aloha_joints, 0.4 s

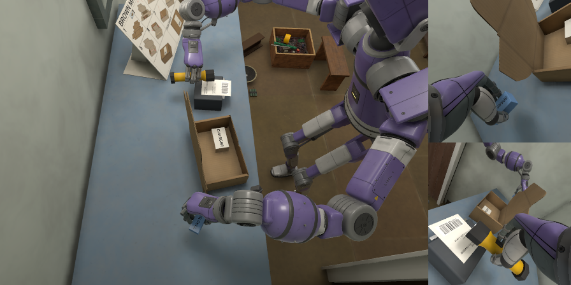R joints 103 50 -75 77 116 -68 -72, 573 -201 142, 14 8 -99, 4 100 8, 26, tips 16 24 124, 21 64 126, 4 64 125, -13 62 122. L joints 78 44 -31 80 62 -73 -32, 638 308 142, 17 19 -97, -74 67 0, 25, tips 15 -24 125, 21 -65 125, 4 -64 125, -12 -62 122. Torso joints 425. Base. Camera 660 484 948, -12 -44 -89, -98 19 4
[1.369, 0.771, -0.543, 1.397, 1.078, -1.268, -0.557, 0.26, 0.015, -0.024, 0.125, 0.021, -0.065, 0.125, 0.004, -0.064, 0.125, -0.012, -0.062, 0.122, 1.789, 0.880, -1.306, 1.336, 2.027, -1.185, -1.254, 0.27, 0.016, 0.024, 0.124, 0.021, 0.064, 0.126, 0.004, 0.064, 0.125, -0.013, 0.062, 0.122, 0.425, 0.000, 0.000, 0.000]

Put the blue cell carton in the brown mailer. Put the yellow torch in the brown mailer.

[1.113, 1.009, -0.434, 1.882, 0.968, -1.321, -0.064, 0.11, 0.013, -0.038, 0.121, 0.021, -0.060, 0.124, 0.004, -0.059, 0.124, -0.013, -0.059, 0.121, 1.790, 0.879, -1.306, 1.332, 2.028, -1.187, -1.256, 0.11, 0.014, 0.045, 0.118, 0.021, 0.054, 0.122, 0.005, 0.058, 0.123, -0.012, 0.058, 0.121, 0.425, 0.000, 0.000, 0.000]
